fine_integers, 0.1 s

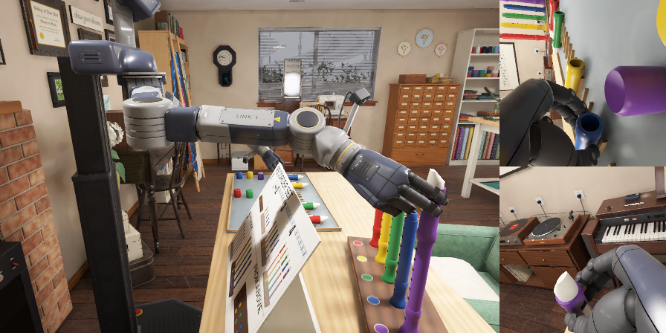R 537 -762 298, 82 -18 -54, -21 -98 2, 20, tips 17 28 124, 25 64 125, 5 63 125, -10 43 56, -22 42 51. L 660 172 31, 66 -23 -72, 26 96 -7, 25, tips 16 -29 124, 24 -71 125, 6 -67 125, -10 -40 66, -21 -39 59. Base. Camera 128 -1125 496, 26 92 -29, 96 -27 -1
53715,-76205,29805,26519,-2625,14377,2019,1688,2834,12401,2481,6402,12549,523,6305,12468,-1031,4287,5557,-2197,4162,5070,66018,17219,3068,2799,23628,-2079,2478,1586,-2941,12386,2382,-7108,12492,607,-6729,12531,-996,-4017,6598,-2091,-3890,5944,0,0,0

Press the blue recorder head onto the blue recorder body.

53797,-76224,29221,26693,-2747,14221,550,1592,5745,11294,2194,4820,12045,501,4891,11818,-1066,4235,5607,-2140,4118,5113,66095,17061,4701,2819,23636,-2061,543,1792,-5513,11385,2174,-5787,12190,559,-5190,11884,-998,-4016,6353,-2090,-3890,5703,1,4,-3
